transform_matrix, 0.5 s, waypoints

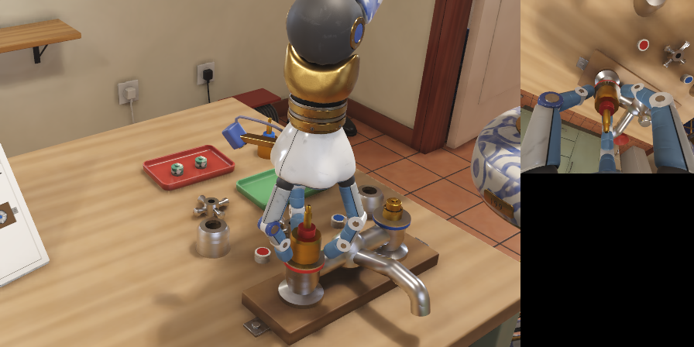R 604 93 98, 0 1 -100, -98 -22 0, 45, tips 0 -30 146, 27 16 147, -26 15 147. Camera 970 633 556, -42 -76 -50, -88 47 4
matrix: 0.215 -0.977 0.003 0.604 -0.977 -0.215 0.005 0.093 -0.005 -0.004 -1.000 0.098; gripper: 0.045; thumb: 0.000 -0.030 0.146; index: 0.027 0.016 0.147; middle: -0.026 0.015 0.147

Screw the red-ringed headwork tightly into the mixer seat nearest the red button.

matrix: 0.380 -0.925 0.002 0.604 -0.925 -0.380 0.004 0.093 -0.003 -0.003 -1.000 0.097; middle: -0.026 0.015 0.146
